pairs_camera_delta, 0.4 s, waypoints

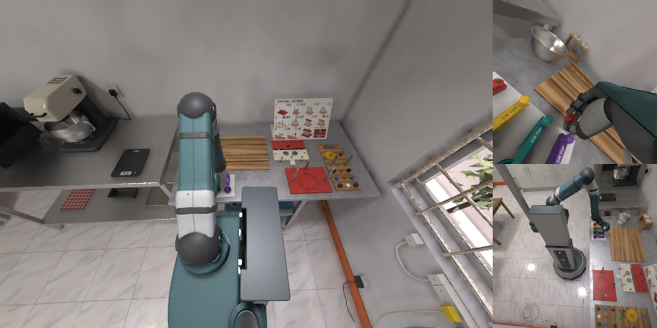R -154 34 1002, 1 58 81, -5 -81 58, 10, tips 15 34 124, 24 59 125, 6 59 125. Base. Head -90 53. Camera 922, 0 -60 -80

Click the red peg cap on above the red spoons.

position x=-104 y=+7 z=-4 rotation rx=+0.9 ry=-7.7 rz=-9.1 grip=-10 thumb thumb_x=+3 thumb_y=+20 thumb_z=-7 index index_x=-2 index_y=-11 index_z=-4 middle middle_x=+0 middle_y=-9 middle_z=-4 | base forward=+0 left=+0 turn_left=+0.0
